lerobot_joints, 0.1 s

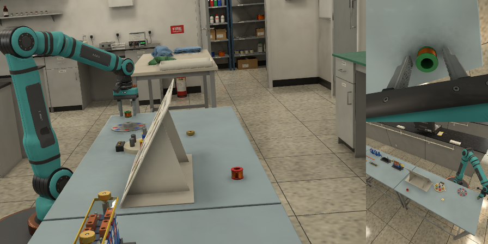R joints -43 -11 124 0 67 -32, 395 309 17, 0 0 -100, -96 27 0, 55. Base. Camera 420 -1960 488, 10 97 -23, 99 -12 -8
{"j1.pos": -42.8, "j2.pos": -11.0, "j3.pos": 123.8, "j4.pos": -0.1, "j5.pos": 67.2, "j6.pos": -31.6, "grip.pos": 50, "forward.pos": 0.0, "left.pos": 0.0, "turn_left.pos": 0.0}

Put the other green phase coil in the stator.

{"j1.pos": -42.8, "j2.pos": -11.0, "j3.pos": 123.8, "j4.pos": -0.1, "j5.pos": 67.3, "j6.pos": -31.6, "grip.pos": 14, "forward.pos": 0.0, "left.pos": 0.0, "turn_left.pos": 0.0}
